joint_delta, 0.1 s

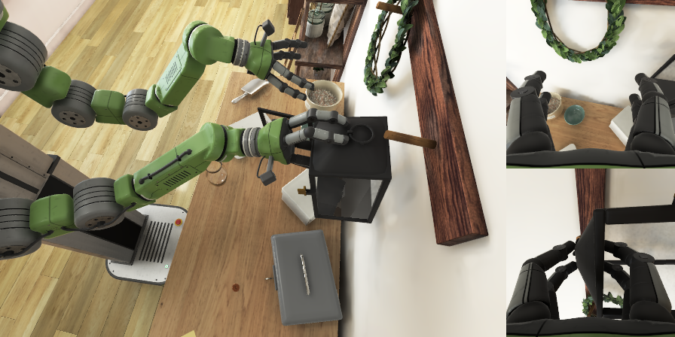R joints -28 34 36 42 86 36 65, 819 52 498, 96 -7 28, 28 -1 -96, 36, tips 18 -30 147, 18 23 146, -18 23 145, -18 -30 146. L joints 11 16 47 75 161 81 -115, 752 317 419, 93 13 -34, 13 -99 0, 126, tips 18 74 147, 18 -74 147, -18 -74 147, -18 74 147. Torso joints 786. Camera 713 -211 874, -10 45 -89, 99 13 -4

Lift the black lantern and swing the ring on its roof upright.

R501496505503504499497498t500500500i500499499m500493499r500500500 L499496503504497503500500
